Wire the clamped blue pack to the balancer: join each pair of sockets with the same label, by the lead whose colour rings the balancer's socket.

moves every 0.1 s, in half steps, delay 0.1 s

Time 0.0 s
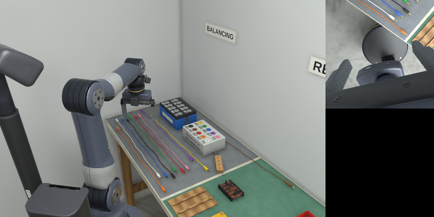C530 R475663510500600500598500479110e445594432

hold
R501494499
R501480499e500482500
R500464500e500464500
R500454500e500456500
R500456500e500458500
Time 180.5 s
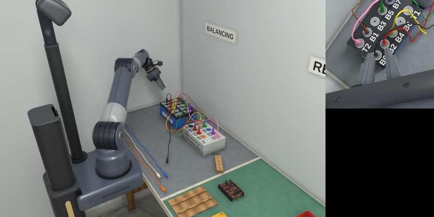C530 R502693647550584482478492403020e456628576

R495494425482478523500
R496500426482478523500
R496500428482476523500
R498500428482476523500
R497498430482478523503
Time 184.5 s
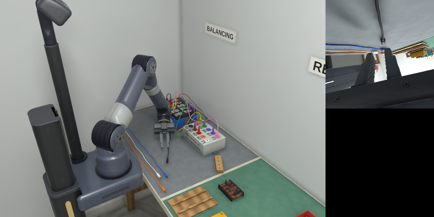C530 R500732551501557418600500501020e480624564

R506530451500504500500
R501530475
R499526491
R499518497
R501508498
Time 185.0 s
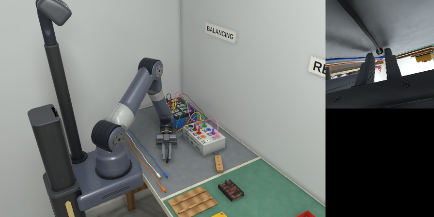C530 R501741537498557418600500497020e487628563

hold
hold
R501504498504500501480
R501502498
hold
hold
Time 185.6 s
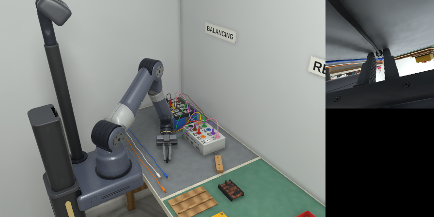C530 R502741537498557418600500497012e487628563

hold
hold
R496482499
R496460499503502499500
R498442499507508492500
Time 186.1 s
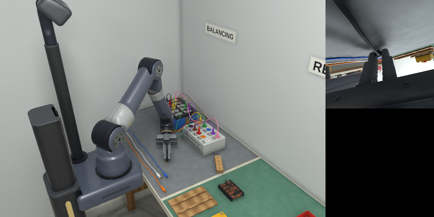C530 R502739537498558418600500497010e487627563

R500432500513516483500
R499432502519520479500
R500434504521522480500
R502438507521522480500
R503442508519522477500
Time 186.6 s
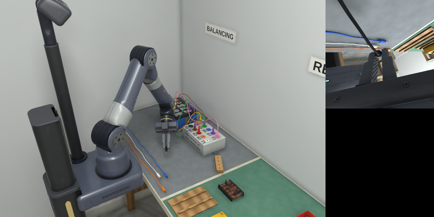C530 R502722538495570428597486480010e480609550

R506444511519522477500
R508446514519522479500
R512450520521522478500
R513452522521522478500
R516454525519522477500
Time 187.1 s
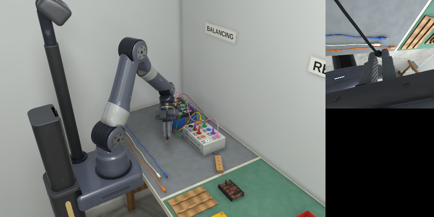C530 R504708542498583444586473457010e472595535

R519458529519522477500
R521462534521522478500
R523464535521522478500
R524468537521522478500
R525474540521520478500
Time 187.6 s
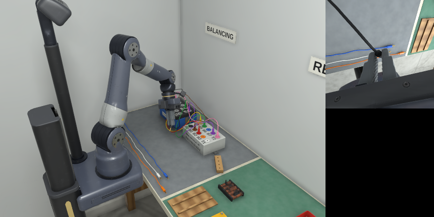C530 R509697551506591460568467435010e465589526

R528478543519520477500
R530482546519522477500
R530486546521522478500
R531488546521522478500
R533490547521522478500
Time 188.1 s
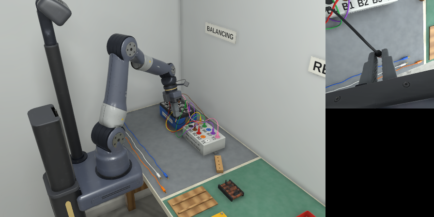C530 R517692564519595475547469417010e463588524

R533492549521522478500
R533494549522522476500
R534496550522520476500
R536500552521522478500
R536506552521522478500
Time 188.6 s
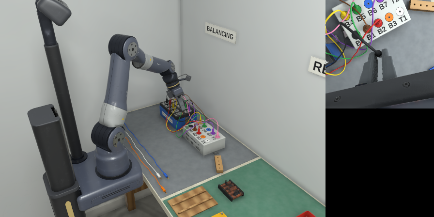C530 R526691577535593488523479405010e463590527

R534516550522522476500
R531530542521522478500
R526544533521520478500
R517556524519520479500
R509566510512514485500
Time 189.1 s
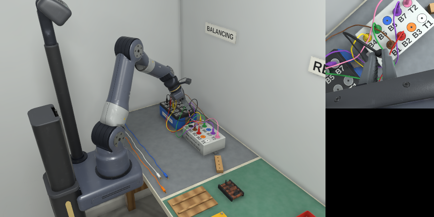C530 R534697589550586495502494400010e467594536

R504570501507506492500
R501556498
R497542497
R499522497
hold
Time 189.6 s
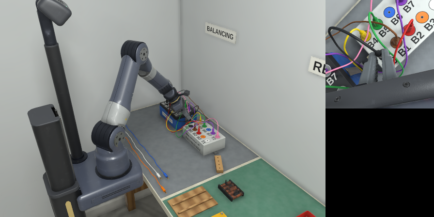C530 R536713590556583497495500400010e472601545

hold
hold
R502508494501502498500
R505518493503502497500
R504520495503500497500
R501516496
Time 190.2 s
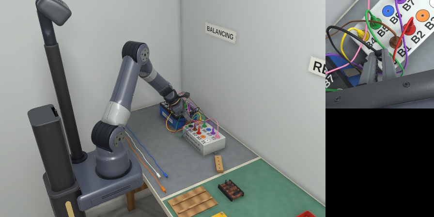C530 R536716590557582498494501400010e473603547

R499512497501500498500
R499510497
R499506497
hold
hold
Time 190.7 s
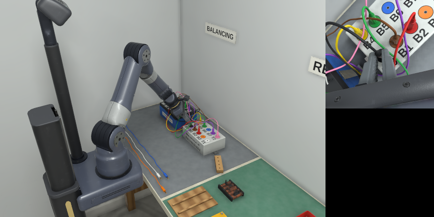C530 R536719590558581499495502400010e474604548

R501508498
R501514498499500502500
R501520498
R501524496501500503500
R501526496500500504500
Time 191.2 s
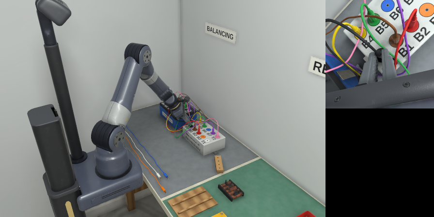C530 R536722590558581498495502400010e475606550

R501524496
hold
R501526496
hold
hold
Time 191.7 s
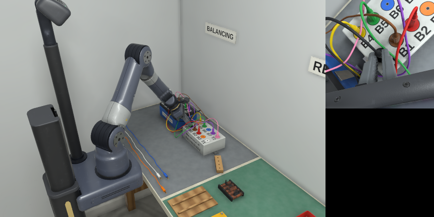C530 R536723590558581498495502400011e476606550

R501508498500500504500
R499498497499500502500
R499494497500500500500
hold
hold
R499494497500500500510
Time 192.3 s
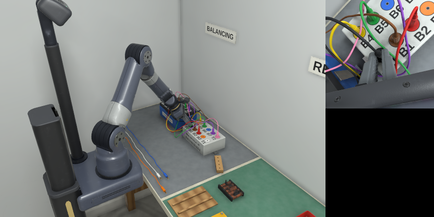C530 R536723590558581498495502400010e475606550

hold
hold
hold
R499492497
R488454498
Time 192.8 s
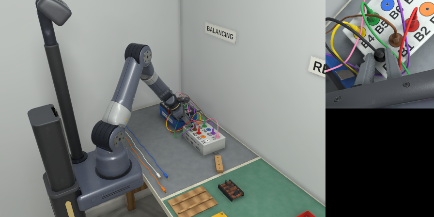C530 R536722590558581498495501400020e475606550

R479414498
R482398497497494503500
R489406496492490505500
R490424488483484511500
R483444476478478513500
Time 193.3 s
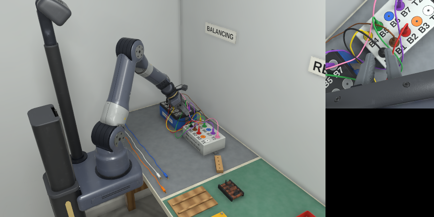C530 R533702590557582498499499400020e467596539

R477458465477474515500
R472472457476474517500
R469482454475476516500
R469490454475476516500
R469496454475474516500
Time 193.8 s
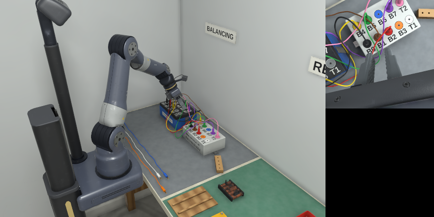C530 R526692581546588491522479405020e462590530

R469498454475474514503
R469502452475476516500
R470502454475476516500
R472506455475476516500
R472508457477476515500
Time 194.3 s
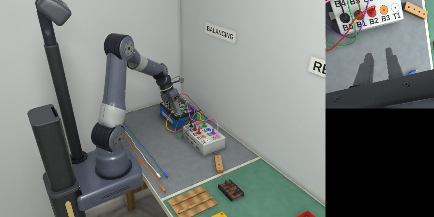C530 R518692569536591479548463420023e460588525

R473512458477476515500
R473516460475474516500
R475518460475476516500
R476520461475476514500
R476522461475476514500
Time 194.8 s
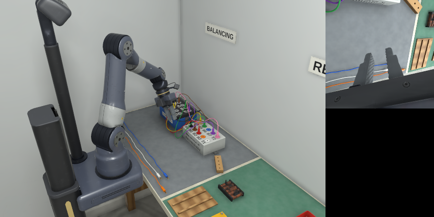C530 R510696558529590466570456443023e459588525

R478524464476476517500
R479528466476474517500
R481530467475474516500
R481530467475476514500
R482532469477476515500
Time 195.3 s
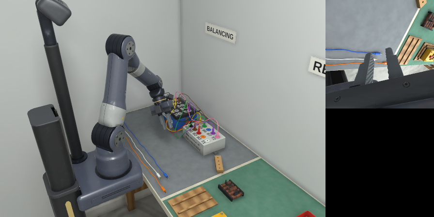C530 R505703549526584453586457472023e461590530

R482532469476476517500
R482532468475476516500
R482534468475476514500
R481536467475474514500
R480534469477474515500
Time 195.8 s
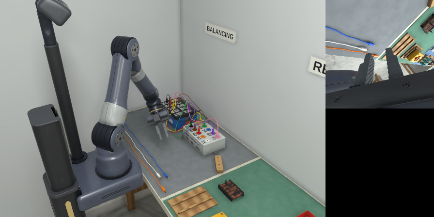C530 R500712541527575440595468502023e464595539

R481534467476474517500
R481536465476476517500
R481538465475476514500
R481538467477478515500
R482536468480478514500
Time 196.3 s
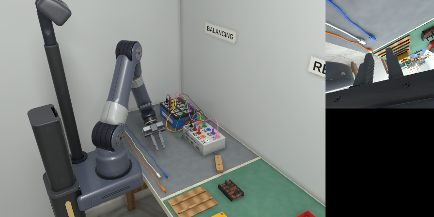C530 R495722532532565431594485530023e466603551

R485532471482480512500
R486526475486486509500
R491514486492492505500
hold
R501500498
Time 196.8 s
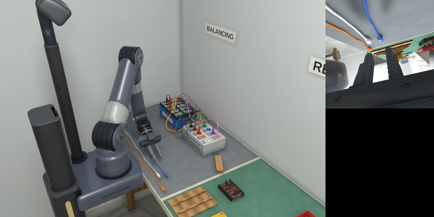C530 R491730526537557427589500545023e466612561

R501500498
hold
hold
R501500498
R501502498
hold
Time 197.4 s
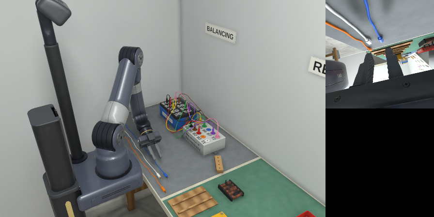C530 R491730526537557427589500545023e466612562

hold
hold
R517512466500500500496
R535526436500498500494
R538532429
R531532441
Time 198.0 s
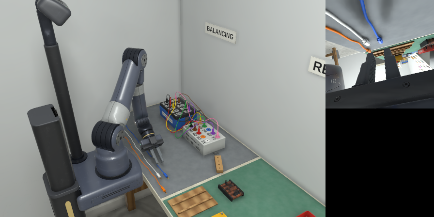C530 R493732521537557427589500545018e472615562

R521530461
R510528480
R503526493
R500522496
R499512497
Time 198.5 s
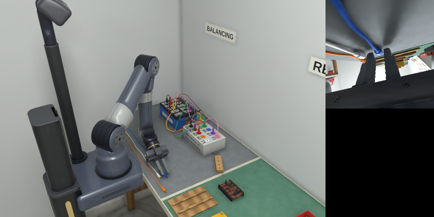C530 R499741510538557427589500546017e483624563

hold
hold
R499504497502500501483
R501502498
hold
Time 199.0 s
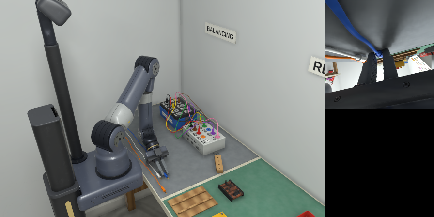C530 R499742510538556427589500546013e483625564

R503502499
hold
R503502499502498501500
hold
hold
R503482499
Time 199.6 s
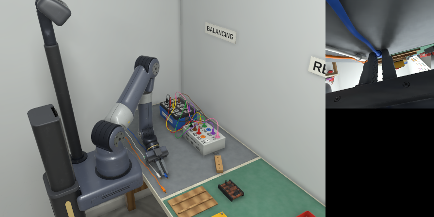C530 R499742510538557427589500546010e483625564

R502458501504500501500
R503432503512506507500
R508416512522512510500
R519416524527516513500
R529424537530518511500
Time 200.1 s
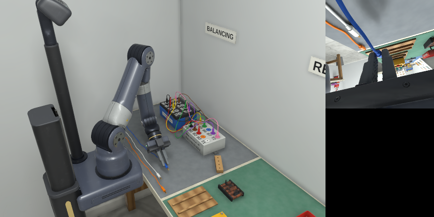C530 R501726512531567432591500541010e478607549

R537434544530518511500
R542440548532518512500
R543446549534518511500
R543448549533516508500
R541448550533516508500
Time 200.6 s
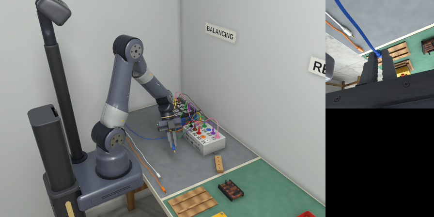C530 R510711523514585449596500527010e469590523

R541452550534518507500
R543456549535518505500
R546458552535518505500
R548462555535518505500
R551468558535518503500
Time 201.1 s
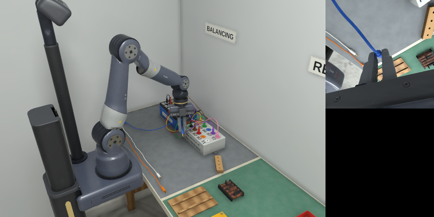C530 R523697539502598480600500509010e466587515

R552476559534518500500
R554480559535518498500
R557486563535516498500
R559490563535516498500
R563492565536518497500
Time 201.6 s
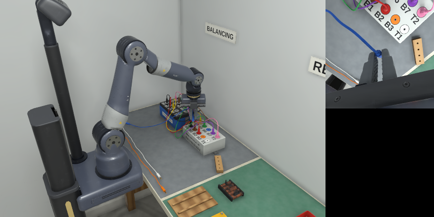C530 R536692554500600509600500494010e473589515

R565494566534520494500
R566502568534518494500
R565516566535518492500
R556544556535518492500
R543568544533516491500
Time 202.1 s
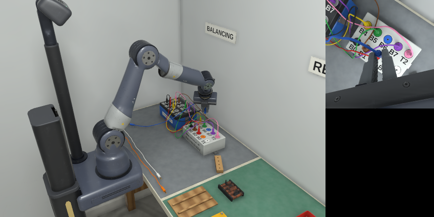C530 R553692572509592539598500478010e483594518

R525582525523512492500
R508580507510508495500
R498566499
R497548497
R497524497
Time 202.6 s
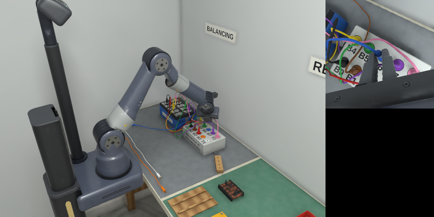C530 R560713579517583553595500469010e495603523

hold
hold
hold
R498512499503500499500
R498522499
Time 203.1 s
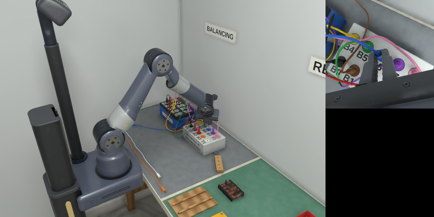C530 R560715579517583553595500469010e497605523

R498522499503500499500
R498516499
R499514497
R499510497
R499508497
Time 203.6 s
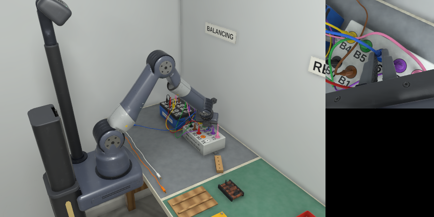C530 R560720579518582555595500469010e499607524

hold
hold
R499508497
R498514499
R498522499497500501500
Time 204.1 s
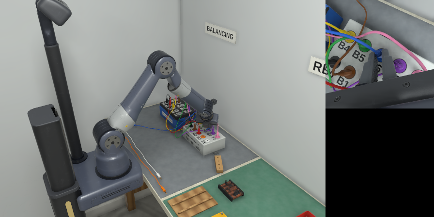C530 R560721579518582555595500469010e500608525

R498526499496500500500
R498528499
R498526499
R498526499495500502500
hold
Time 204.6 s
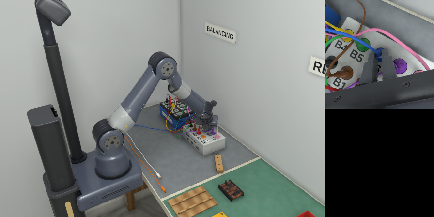C530 R560723579519581555595499469010e501609525

hold
R498518499497500503500
R498512499
R496504499499500502500
R496498499
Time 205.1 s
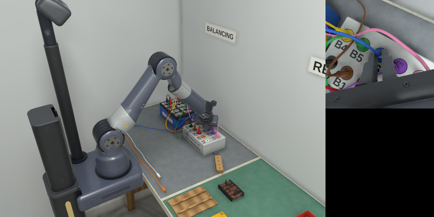C530 R560723579519582554595499469010e501609525

hold
hold
R496496499502500501510
hold
hold
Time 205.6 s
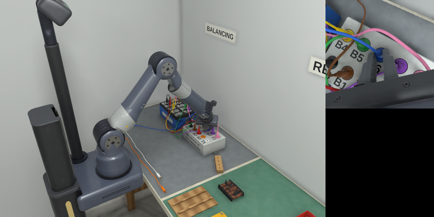C530 R560723579518582555595499469014e501609525

hold
R500492496
R497454486
R495412479499500502500
R492390482496504505500
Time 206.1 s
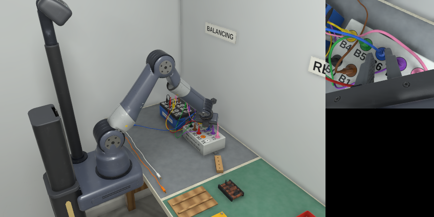C530 R559716577518582555595500469020e499607524

R487392495494508510500
R465412514491514518500
R441432526486518525500
R424462537485520528500
R416484541485522528500
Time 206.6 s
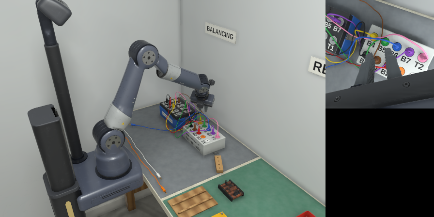C530 R550693580511588546590510458020e483595520

R416498541485524528500
R417500539485522528500
R419502538487522529500
R422502536487522529500
R422504536485522528500
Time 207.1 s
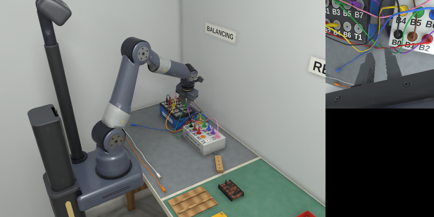C530 R530693590497594533576524440020e476593525

R422502536485522528503
R425500533487522529500
R425500533487522529500
R427502534485520528500
R424500535485520528500
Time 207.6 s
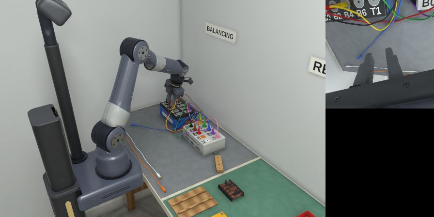C530 R507694601476595521552531420023e473595533

R424498535487522527500
R424498535487522527500
R426498536485522528500
R424500537484522530500
R424500535487522529500
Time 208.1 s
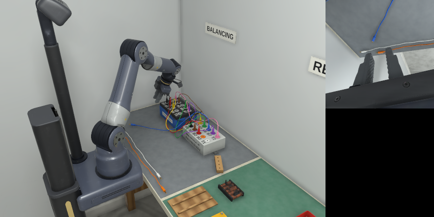C530 R487694611455588515526529408023e472599541

R424506535487522529500
R437524529487520527500
R451546522486520527500
R472564513485522528500
R485580505487524529500
